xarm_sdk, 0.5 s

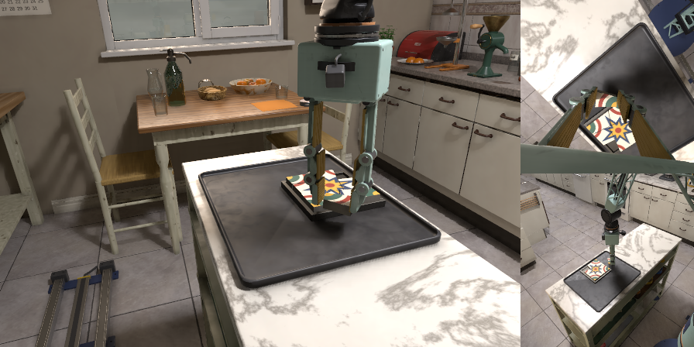R 718 -40 82, -1 -1 -100, -69 73 0, 52. Camera 435 -531 365, 27 88 -40, 95 -30 -4
arm.set_servo_cartesian([718.0, -40.0, 81.6, -179.9, -1.0, -136.7])
arm.set_gripper_position(252)

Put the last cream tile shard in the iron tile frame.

arm.set_servo_cartesian([775.5, 64.6, 77.4, -180.0, -0.4, -168.9])
arm.set_gripper_position(230)
